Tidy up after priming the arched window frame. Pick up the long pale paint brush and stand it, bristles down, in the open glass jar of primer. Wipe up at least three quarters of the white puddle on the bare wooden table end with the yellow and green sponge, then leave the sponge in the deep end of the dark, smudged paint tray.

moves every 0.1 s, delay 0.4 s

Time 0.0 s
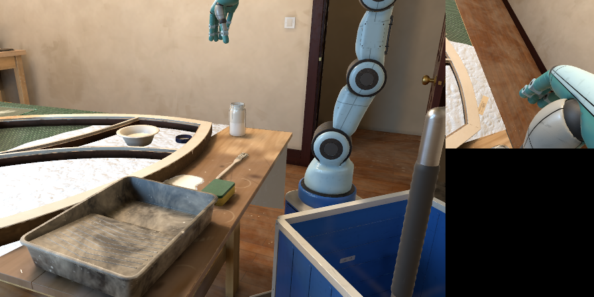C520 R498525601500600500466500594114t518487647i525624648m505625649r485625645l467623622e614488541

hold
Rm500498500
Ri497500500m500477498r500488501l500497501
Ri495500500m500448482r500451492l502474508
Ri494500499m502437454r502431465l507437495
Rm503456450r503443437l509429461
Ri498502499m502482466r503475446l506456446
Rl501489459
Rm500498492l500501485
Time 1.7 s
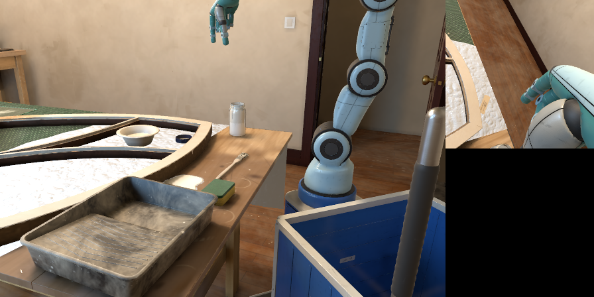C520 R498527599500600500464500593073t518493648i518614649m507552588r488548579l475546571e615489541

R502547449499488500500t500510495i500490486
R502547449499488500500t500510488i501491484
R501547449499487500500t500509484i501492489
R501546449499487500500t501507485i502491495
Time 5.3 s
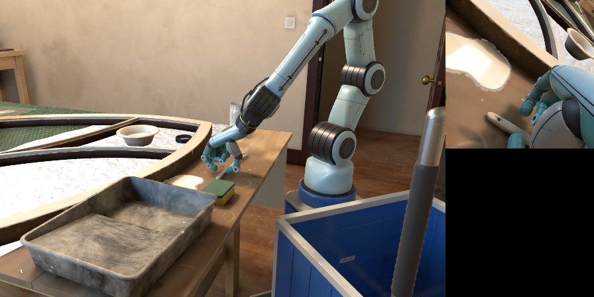C520 R500621517500600500409500542015t520532628i521579629m508552589r488548578l475547571e602496553

R500507500
R500507500
R500500500i499500501
Ri499501502
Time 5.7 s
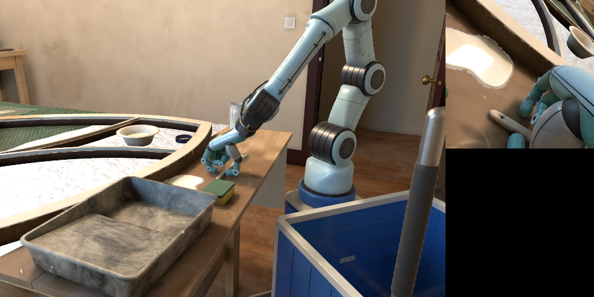C520 R500624517500600500409500542015t520532628i521579629m508552589r488548578l475547571e600496552

hold
hold
hold
hold
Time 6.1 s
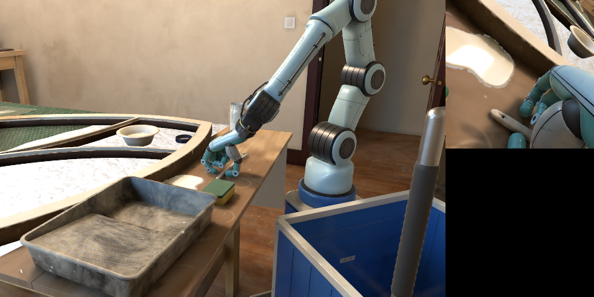C520 R500624517500600500409500542015t520532628i521579629m508552589r488548578l475547571e600497551

Rt500504500i500497501
Rt500505500i500495501
hold
R501501500500500500500i501495500
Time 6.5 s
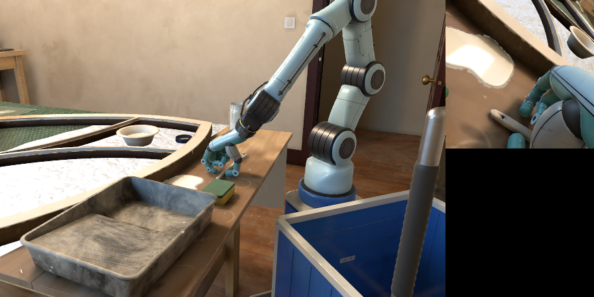C520 R500624517500600500409500542015t520532628i520579629m508552589r488548578l475547571e600497551

Ri501495500
Rt500501500i500495500
Rt500502500i500495500
Rt500503500i500495500
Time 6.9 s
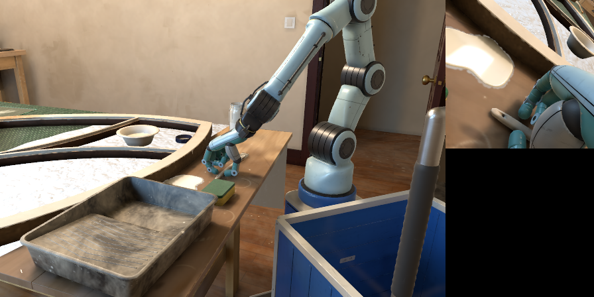C520 R500624517500600500409500542009t520537628i521574630m508552589r488548578l475547571e600497551

Rt500504500i500495501
Rt500500499i500499500
Rt501504497i501497497m500500498r500500499l500500499
Rt502509495i502493495m500500496r500500496l501500497
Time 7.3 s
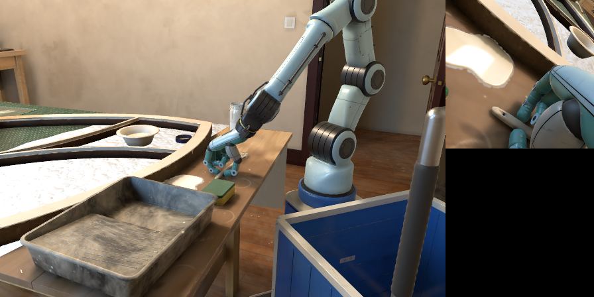C520 R500624517500600500409500542004t520538628i522568629m508552589r488548578l475547571e600497552

Rt502512495i502491495
Rt501510496m500500496r500500496l501501497
Rt501511495i501490495m500500496r500500497l501501497
Rm500500496r500500497l501501497
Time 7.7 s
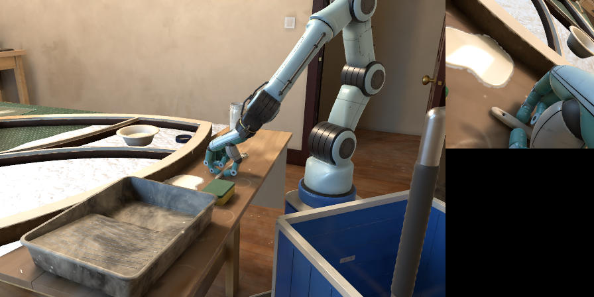C520 R500624517500600500409500542002t521540627i522567629m508552588r488548578l475547570e600497552

Rm500500496r500501497l500500497
Rm500500496r500501497l500500497
hold
Rm500500497r500501497l500501498
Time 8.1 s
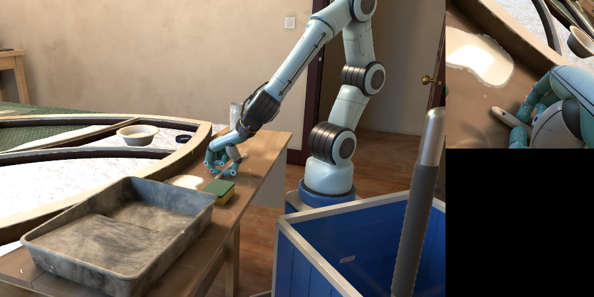C520 R500624517500600500409500542001t521540627i522567629m508552582r488547573l475547566e600497552

R499496501498501501500
R498489502494502503500t501511495m500501498r499501498l500501498
R496480505489503505500
R494472509485505507500i502489494m500501499r499502499l500501499
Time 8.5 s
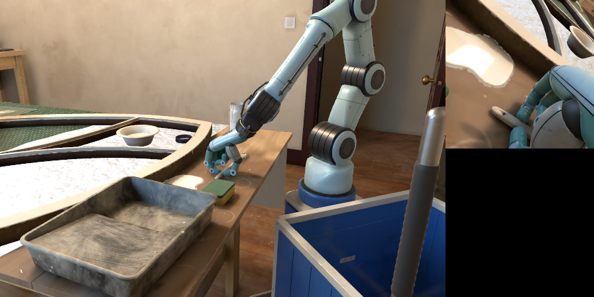C520 R500624517500600500409500542001t521540627i522567629m508552578r489548570l475548563e600497552

R492466512483507509500
R492464515481509511500
R493465518481510512500
R494465520482511512500
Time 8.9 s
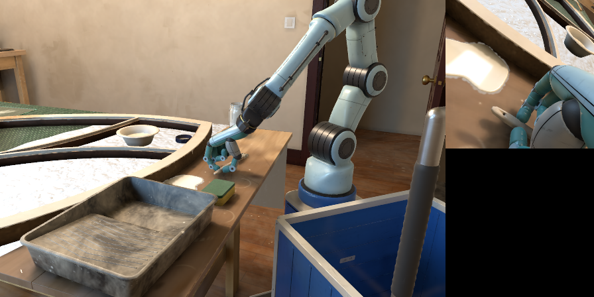C520 R499620517496600492410500544001t520541627i522567629m508553575r488549567l474549561e604497554

R496467523483511512500
R498468524483511512500
R500471526483512513500
R501472527484513514500
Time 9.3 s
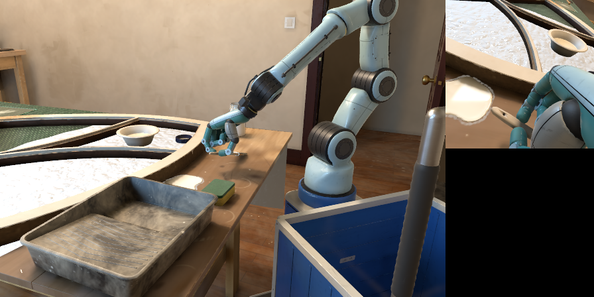C520 R495608522482594471415500553002t520540628i522567629m508553575r488551567l474550560e619498558

R503473528485513514500
R506475528486513514500
R508475530487514515500
R510474532488515515500
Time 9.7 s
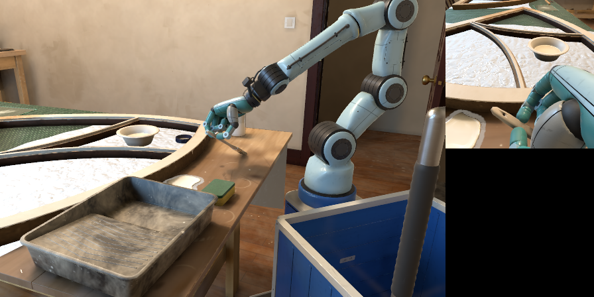C520 R494596529463582456424500564002t520540628i522567629m508553575r488551567l474550560e634502556

R511469535488516515500
R513465538489516515500
R514459542490516515500
R515456545492516515500
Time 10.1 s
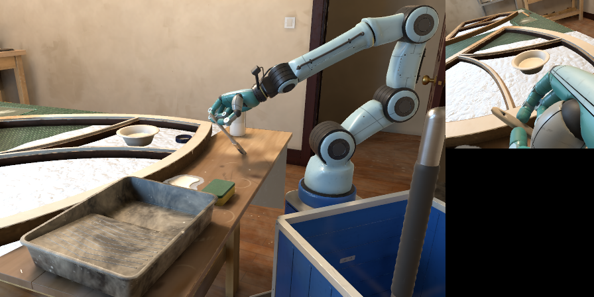C520 R495587539443566451435500576002t520540628i522567629m508553575r488551567l474550560e649512551

R515454547493516514500
R516454548494516514500
R515456550495516513500
R514457552496516513500e485491442
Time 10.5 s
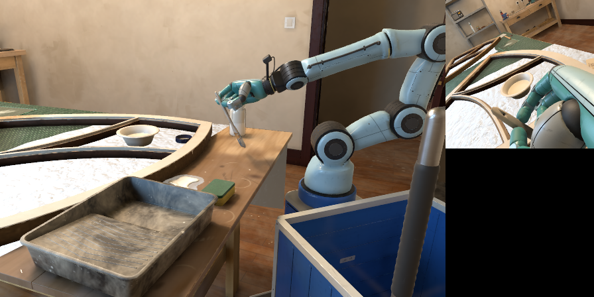C520 R498574552424547456450500587002t520540628i522567629m508553575r488551567l474550560e663524541

R513460555497516511500e474489444
R513463557497516511500e466489449
R511467560498516509500e458487457
R509471562499516509500e453488468
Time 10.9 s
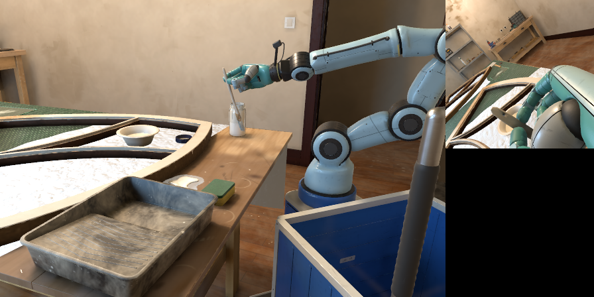C520 R503557569410531469467500594002t520540628i522567629m508553575r488551567l474550560e666524522

R507476564499516508500e451489481
R505483565499516506500e451490493
R503488561500514505500e456492502
R502494554500512503500e462495508
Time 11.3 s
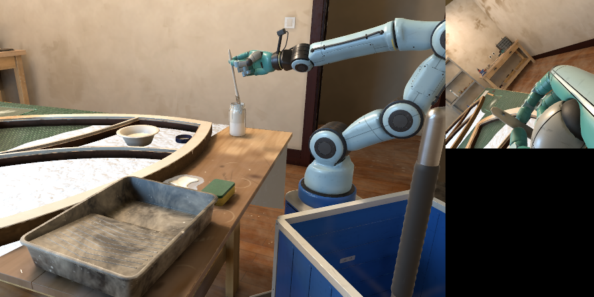C520 R507544589403519485485500599002t520540628i522567629m508553575r488551567l474550560e655519504

R501497543500509502500
R500500531500507501500
R500501520
hold
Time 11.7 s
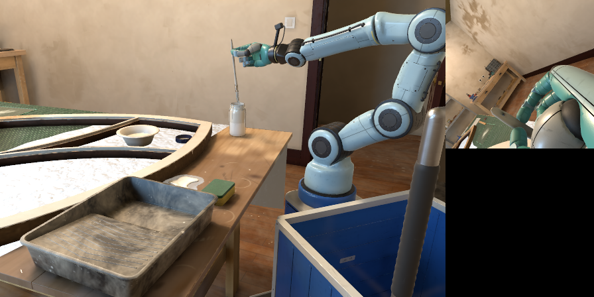C520 R508538611401512501501500600002t520540627i522567629m508553575r488551567l474550560e638514500

R500500504
R500500501500501500500
hold
R500500500
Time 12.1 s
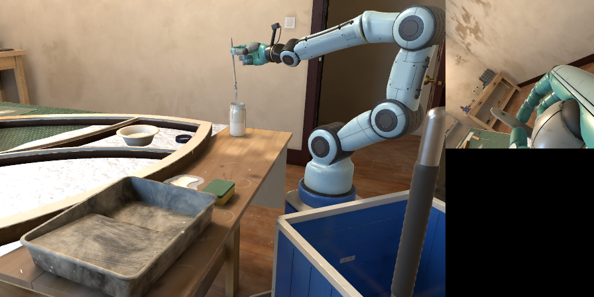C520 R508538621401510508508500600002t520540627i522567629m508553575r488551567l474550560e630513503

hold
hold
hold
R503501497498500500500
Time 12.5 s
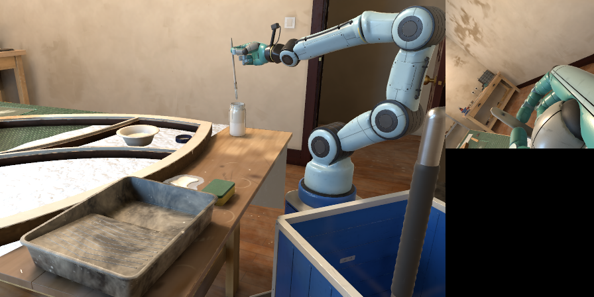C520 R508538622401510509509500600002t520540627i522567629m508553575r488551567l474550560e629513504

R505505494497500500500
R505513494t502510496
R503523496
R501534499499500500500
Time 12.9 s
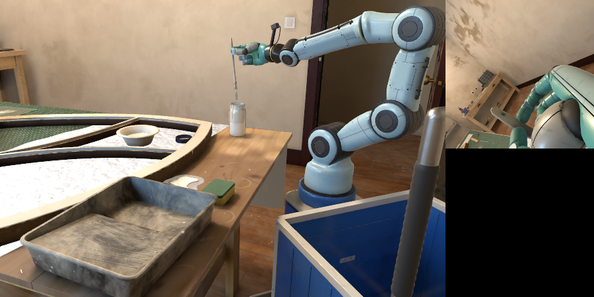C520 R508538622401510509509500600002t520540627i522567629m508553575r488551567l474550560e629513504

R500542499
R500548500e494515508
R501549500
R501547500
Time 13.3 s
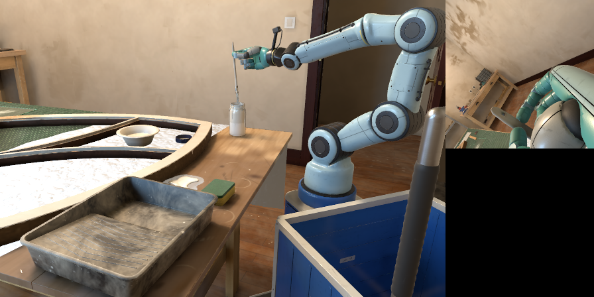C520 R510542620401510509509502600002t521540628i522566629m508553575r488551567l474550560e630514502

R501543500t501508497i502492495
R500536500t500503499i500497499
R500527500t500499500i500501500
R500516500
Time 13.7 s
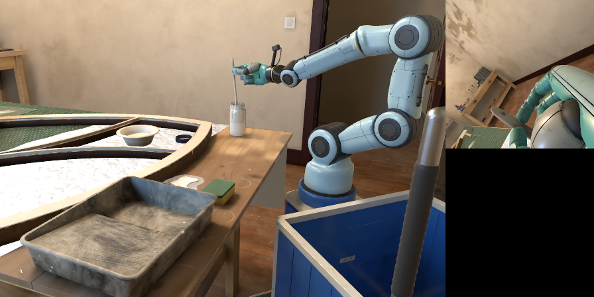C520 R510559620401510509509503600002t521540628i522566629m508553575r488551567l474550560e629518505

Rt500499500i500501500
Rt500499500i500501500
Rt500497500i499503500
Rt500493500i499509499m500499504r500499502l501498502
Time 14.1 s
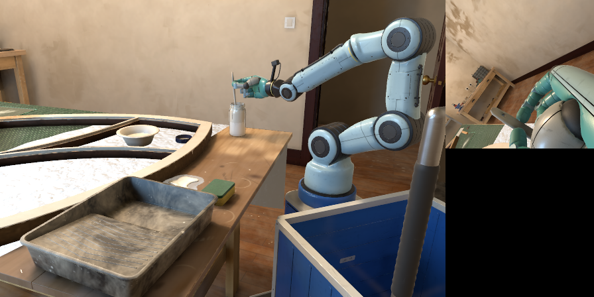C520 R510571620401510509509503600003t520539628i522567630m508553575r488551567l474550560e625520509

Rt500491501i499511500m500498508r501496504l500499504
Rt500491500i499511500m500498509r500498507l501497505
Rt500496500m500500507r500499505l501499506
Rm500501505r500500503l500500504
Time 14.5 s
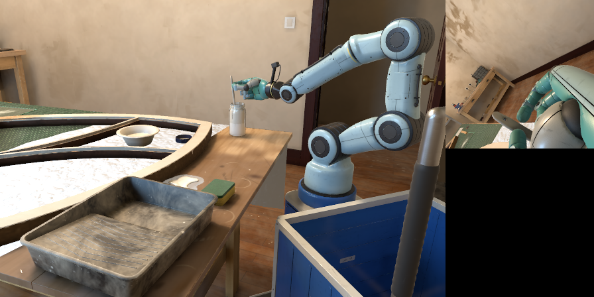C520 R510572620401510509509503600007t520537628i521570630m508553575r488551567l474550560e625520509

Rt500501500r500500502l500500503
R503498499m500500502r500500502l500500502
R515493497501500500500r500500502
R523486492502498498500r500500503l501500502
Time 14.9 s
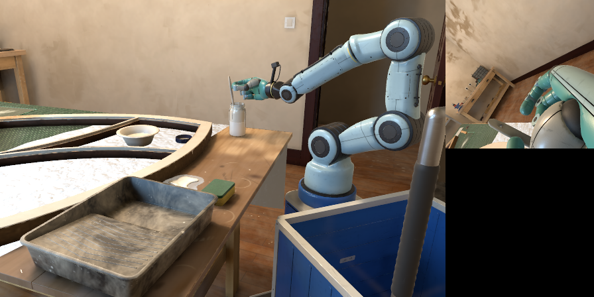C520 R510572620401511509509503600021t520528628i520582629m508551585r488548573l475547566e625520509

R515472483504495493500
R498462473507491488500t500498500i500502500
R481459465509488484500t499494500i499506500
R472465461510487483500t498491505i498508505
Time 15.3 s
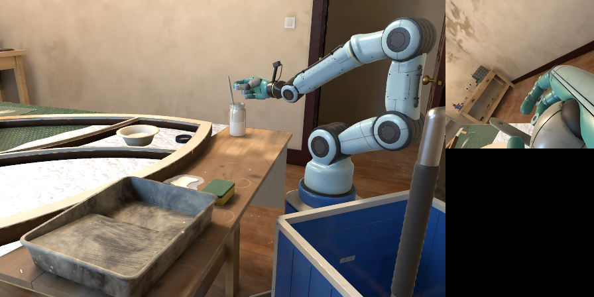C520 R512571620401510509509502600021t520529628i520583629m508552588r488548576l474547570e625520507

R469477457510486483500t496490511i498510511
R470488453511486483500t498490515i499510515
R473498450511486483500t500491514i500506513
R475505447511486483500t503491508i500508508
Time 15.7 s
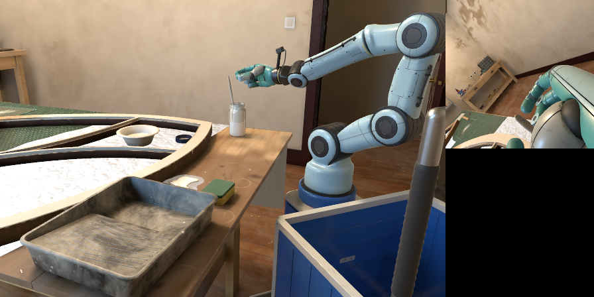C520 R512560610403524500499494600027t520525628i520587630m508552588r488548578l475547571e630517498

R477511445510486483500t503489504i500509503
R478516443510486483500t503489501i500512501e526509565
R480519442510487483500t501489500i500512500e516503570
R481521441510487484500t499489500i500508501
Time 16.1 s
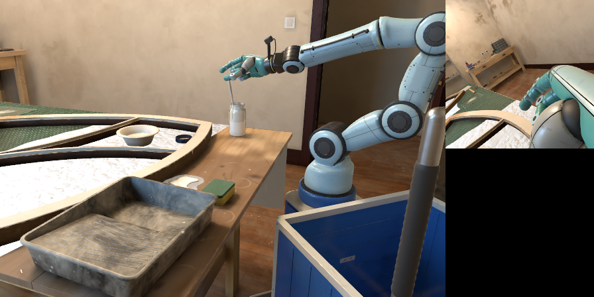C520 R503556596410542491483485597045t517513644i518599646m508552588r488548578l475547571e646516508

R484522440509487484500t497490499i500510499
R487524438509487484500t498492498i500507498
R490524437509487484500t499495499
R492526436509487484500
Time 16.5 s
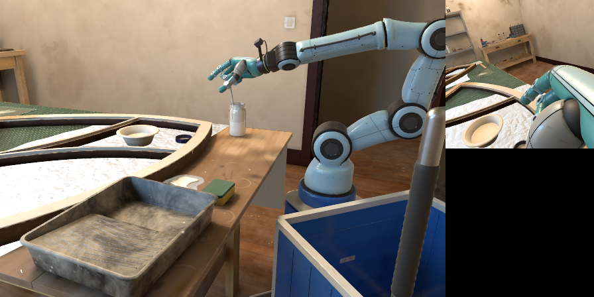C520 R496561577422560484465478591065t521500648i518613649m508552588r488548578l475547571e657521529

R493526436509487484500
R495527436509487484500
R497528436508488484500
R498528436508488484500
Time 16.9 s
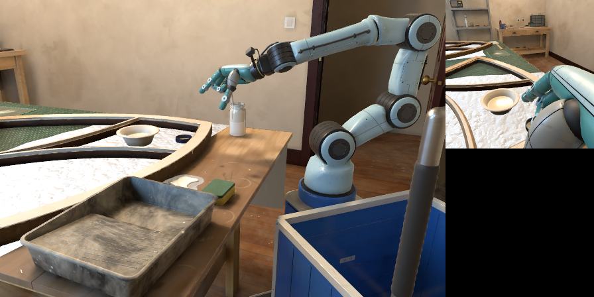C520 R492571553439577482446477581080t518487647i518619649m508552588r488548578l475547571e653518553

R499528435508489485500
R500528435508488485500
R501528436507489485500
R502529436507489485500
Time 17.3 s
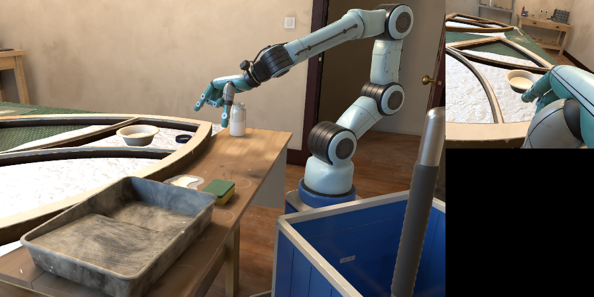C520 R491580531457589484432480570080t518487647i518619649m508552588r488548578l475547571e636510566

R503529436507489486500
R504529436507489486500
R504528440506490486500
R503526444506491487500
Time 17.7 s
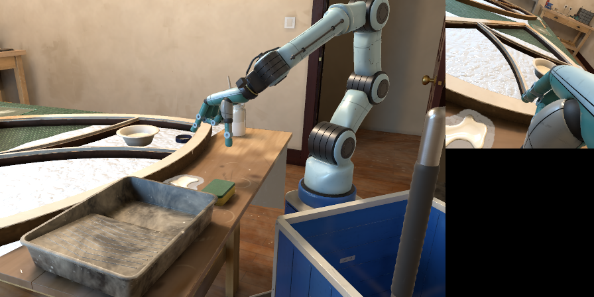C520 R491590510475596489420486559080t518487647i518619649m508552588r488548578l475547571e616504564

R503521455504493490500
R502516467503495493500
R501509482501497496500
hold
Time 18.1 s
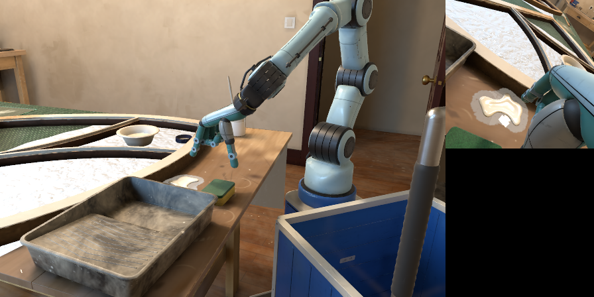C520 R493599488491600497412494548080t518487647i518619649m508552588r488548578l475547571e598500552

hold
hold
hold
hold
